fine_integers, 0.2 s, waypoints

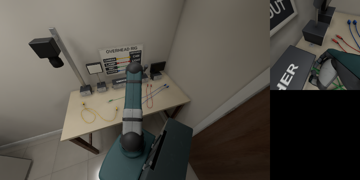R 414 -563 894, 66 5 -75, -55 -64 -53, 3, tips 17 33 107, 18 55 110, 7 45 63. Base. Head -59 47. Camera -19 105 1629, 36 -59 -73, -86 -52 0
41360,-56293,89367,-24210,10979,-8831,276,1680,3263,10721,1837,5530,10986,665,4546,6258,0,0,0,-10270,8138

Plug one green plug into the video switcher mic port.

41394,-56410,89373,-24208,10964,-8830,0,1838,4357,10006,2196,3885,9813,666,4544,6269,-10,0,-4,-10267,8138
